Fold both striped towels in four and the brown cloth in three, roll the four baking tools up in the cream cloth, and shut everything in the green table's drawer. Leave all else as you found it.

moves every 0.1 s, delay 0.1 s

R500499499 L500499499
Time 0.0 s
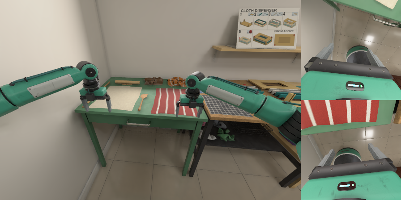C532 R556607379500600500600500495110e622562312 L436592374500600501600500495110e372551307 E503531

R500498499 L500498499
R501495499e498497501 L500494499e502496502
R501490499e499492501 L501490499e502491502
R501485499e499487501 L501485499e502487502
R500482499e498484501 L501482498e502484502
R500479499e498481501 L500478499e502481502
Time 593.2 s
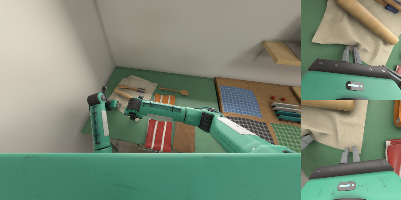C555 R475679339486597520597518482012e574626307 L444678361523590537597483482012e452654252 E500555

hold
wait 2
R500500499 L501500499
R500501499
R500502499 L500501499
R500502499
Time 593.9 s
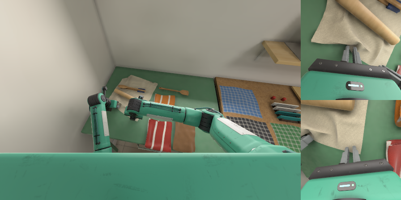C555 R475680339486597520597518482012e574626307 L444678361523590537597483482012e452654252 E500555

R501502499 L500500499
L501500499
hold
L500501500
hold
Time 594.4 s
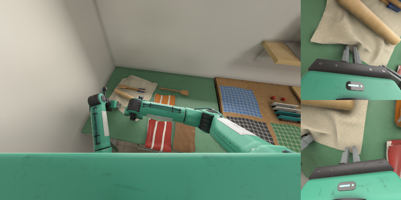C555 R475680339486597520597518482011e574626307 L444679361523590537597483482012e452654252 E500555

L500499499
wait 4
R500501499 L501500500
L500501500
hold
L500501499
R501502499
hold
hold
hold
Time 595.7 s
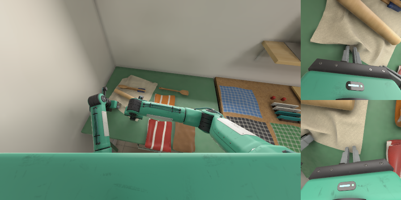C555 R475680339486597520597518482011e574626307 L444680361523590538597483482012e452654252 E500555

R502502498 L501501497
R503502496 L502501494
R505501494 L503501489
R507501492 L503501486
R509502491 L504501483
R510502490 L505501481
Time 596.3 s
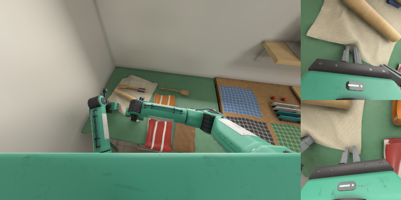C555 R477680337486597521597518482011e576627306 L444679357523590538597483482012e453654249 E500555

R510502489 L505501480
R510502488 L504501480
R510502488 L504501481
R510502489 L505501481
R510502489 L505501481
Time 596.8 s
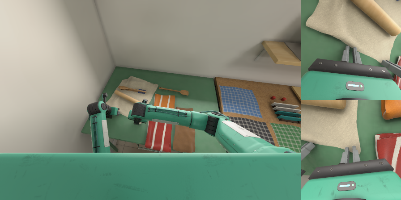C555 R482680332486597521597518482011e581628304 L447680348523590538597483482012e455655240 E500555

R511502489 L505501480
R511502488 L505501480
R511502488 L505501480
R510502488 L505501481
R510502489 L505501481
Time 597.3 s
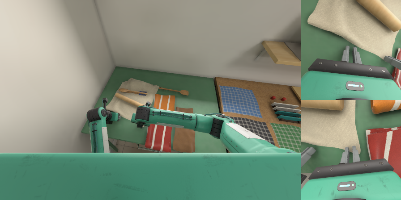C555 R487680327486597521597518482011e587630301 L449680338523590538597483482012e457654229 E500555

R509502490 L504501483
R508502491 L503501485
R506502493 L503501488
R505502495 L502501491
R503502496
